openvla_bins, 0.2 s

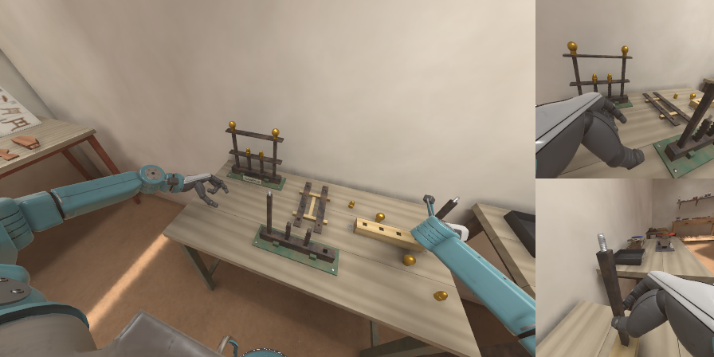R 557 155 598, 25 5 97, 94 24 -26, 3, tips 15 31 124, 16 54 125, 6 44 72. L -171 67 645, 66 69 29, -35 62 -70, 36, tips 15 -11 124, 15 -82 125, 6 -43 75. Base. Head 21 42. Camera 657, 0 -75 -67

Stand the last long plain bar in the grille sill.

128 128 128 128 128 128 0 128 128 128 128 128 128 128 128 126 128 128 128 128 128 128 95 128 128 128 128 128 128 128 128 128 128 128 128 128 128
